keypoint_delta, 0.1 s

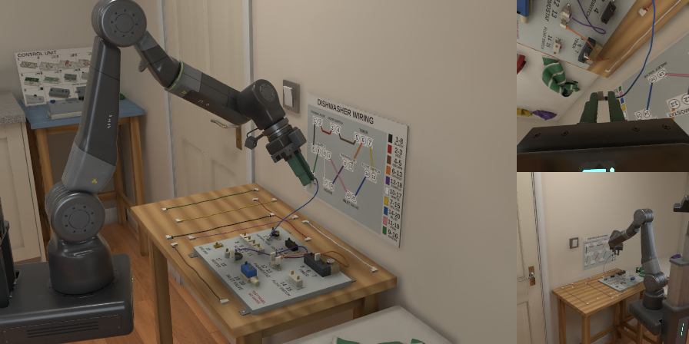R 110 498 1341, 51 82 -24, 42 0 91, 17. Base. Camera 723, 0 34 94, 100 1 0

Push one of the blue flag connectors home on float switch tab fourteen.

R512542483494491484488491448 B500500500
